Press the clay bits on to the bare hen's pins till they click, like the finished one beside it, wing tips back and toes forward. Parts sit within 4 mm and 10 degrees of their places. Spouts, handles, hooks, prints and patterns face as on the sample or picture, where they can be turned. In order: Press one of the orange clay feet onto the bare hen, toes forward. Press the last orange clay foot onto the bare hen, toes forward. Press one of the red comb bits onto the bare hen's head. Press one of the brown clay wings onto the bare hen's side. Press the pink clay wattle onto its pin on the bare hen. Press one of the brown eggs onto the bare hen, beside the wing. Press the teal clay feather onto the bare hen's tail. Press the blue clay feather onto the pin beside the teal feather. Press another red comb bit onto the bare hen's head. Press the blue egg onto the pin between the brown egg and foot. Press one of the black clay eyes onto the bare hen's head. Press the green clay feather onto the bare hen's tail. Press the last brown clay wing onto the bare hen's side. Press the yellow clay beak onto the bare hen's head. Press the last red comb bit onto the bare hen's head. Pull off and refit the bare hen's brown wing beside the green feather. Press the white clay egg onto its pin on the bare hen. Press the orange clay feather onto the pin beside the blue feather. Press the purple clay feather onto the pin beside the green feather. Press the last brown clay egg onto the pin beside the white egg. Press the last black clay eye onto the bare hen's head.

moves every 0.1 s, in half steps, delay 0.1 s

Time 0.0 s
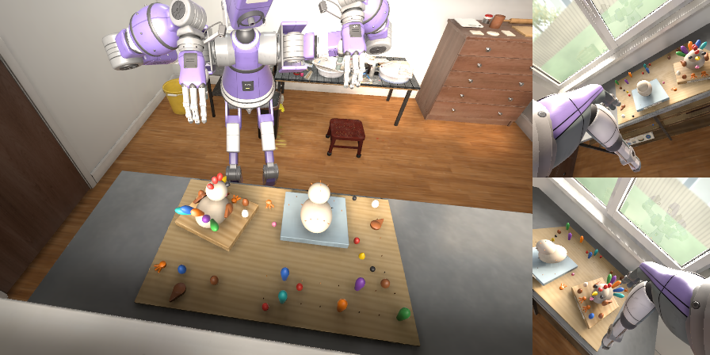C547 R460602410500600500508500400096t515488623i521606624m504606625r487607622e393585460 L562597448500600500492500600096t515512623i521394624m504394625r487393622e606593514

hold
Lm500502500
Li498500500m500519499r500511501
Li496500500m500544485r500542494
Li495500500m502554462r502563467
Lm502539457r503549448
Li498500500m502516471r502521457
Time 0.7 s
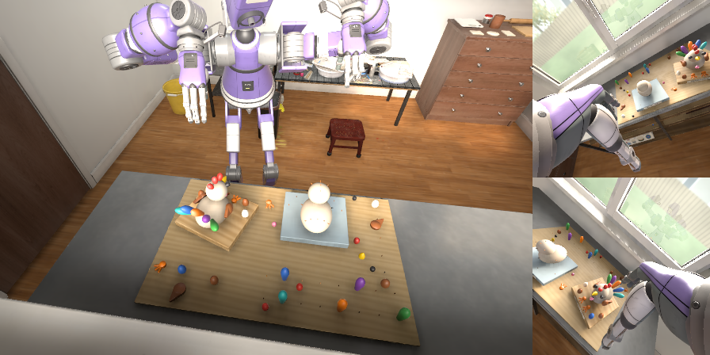C547 R460602410500600500507500400096t515488623i521606624m504606625r487607622e393585460 L562597448500600500492500600079t515512623i517394624m504441607r488440612e606593514

Lr501502478
Lm500501494
Lm500500495r500499497
Rm500498500
Ri498500500m500481499r500489501
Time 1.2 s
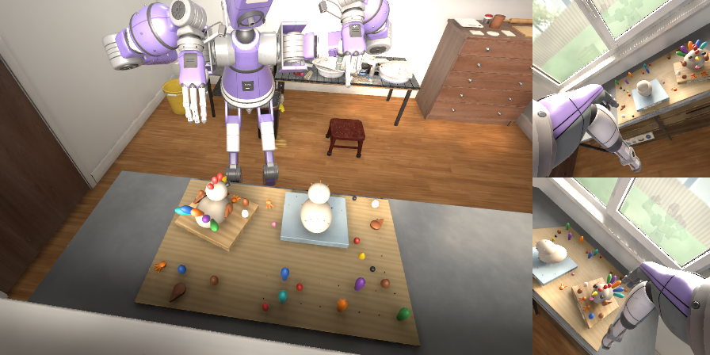C547 R460602410500600500507500400096t515488623i521606624m504606625r487607622e393585460 L562597448500600500492500600071t515512623i515394624m506457576r490460567e606593514

Ri496500500m500456485r500458494
Ri495500500m502446462r502437467
Rm502461457r503451448
Ri498500500m502484471r502480459
Rr501497481
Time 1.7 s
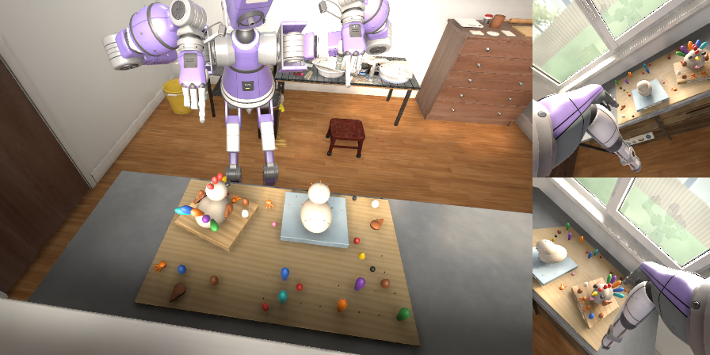C547 R460602410500600500507500400072t515488623i516604624m506545584r490540579e393585460 L562597448500600500492500600072t515512623i515394624m506457574r490459566e606593514

Rm500499494r500499493
Rm500500495r500501495
hold
hold
hold
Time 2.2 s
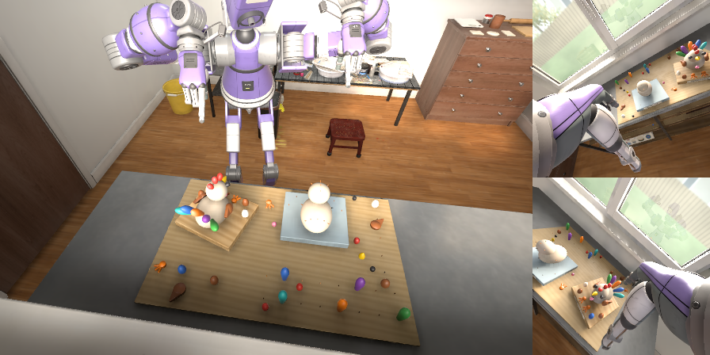C547 R460602410500600500508500400072t515488623i515606624m506544574r490540566e393585460 L562597448500600500492500600072t515512623i515394624m506457574r490459566e606593514

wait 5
L498502499
L491512490499506498500t500494502i500505502
L480524481497514497500t500489502i500511502
L468540470494524495500t500489501i500511501
L457554461494532493500t500490499i500512496
L453560455493536492500t500492495i500510491
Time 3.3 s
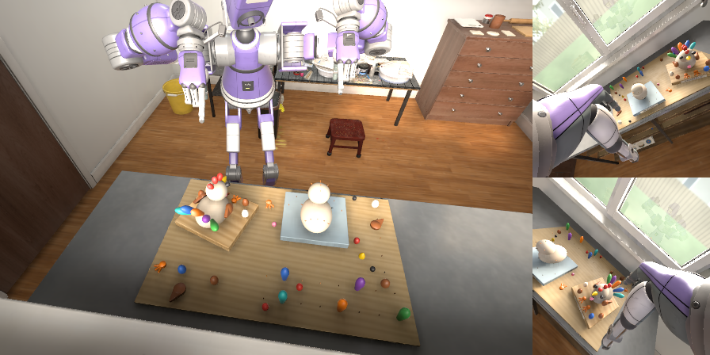C547 R460602410500600500507500400072t515488623i515606624m506544574r490540566e393585460 L557603444503600497504503600054t515501625i515407625m506457574r490459566e606594513

L451564454491538492500t499490490i500512484
L451562454491536492500t501488483i501511486
L450564452491536492500t501490487i500503493
L451562454491536492500t500496493i500503498
L451562454491538492500t500497497e491510469
